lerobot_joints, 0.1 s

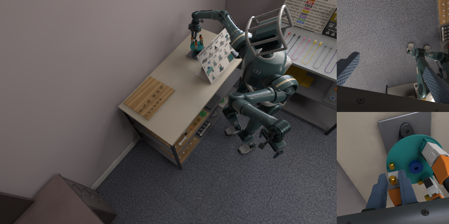R joints 77 100 -111 43 132 -71 -97, 169 -774 154, 20 12 -97, -50 87 0, 20. L joints 104 -7 62 100 69 115 79, 314 475 461, 0 0 -100, 0 -100 0, 110. Torso joints 456. Base. Camera 779 719 1548, -6 -52 -85, -92 36 -15
{"right_j1.pos": 77.4, "right_j2.pos": 100.3, "right_j3.pos": -111.1, "right_j4.pos": 43.0, "right_j5.pos": 131.7, "right_j6.pos": -70.9, "right_j7.pos": -97.3, "right_grip.pos": 18, "left_j1.pos": 104.0, "left_j2.pos": -7.1, "left_j3.pos": 62.4, "left_j4.pos": 100.4, "left_j5.pos": 69.2, "left_j6.pos": 115.2, "left_j7.pos": 78.6, "left_grip.pos": 100, "t1.pos": 455.9, "forward.pos": 0.0, "left.pos": 0.0, "turn_left.pos": 0.0}

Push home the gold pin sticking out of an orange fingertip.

{"right_j1.pos": 77.4, "right_j2.pos": 100.4, "right_j3.pos": -111.1, "right_j4.pos": 43.1, "right_j5.pos": 131.7, "right_j6.pos": -70.9, "right_j7.pos": -97.3, "right_grip.pos": 18, "left_j1.pos": 104.0, "left_j2.pos": -7.1, "left_j3.pos": 62.4, "left_j4.pos": 100.4, "left_j5.pos": 69.2, "left_j6.pos": 115.2, "left_j7.pos": 78.6, "left_grip.pos": 100, "t1.pos": 455.9, "forward.pos": -0.1, "left.pos": 0.0, "turn_left.pos": 0.0}
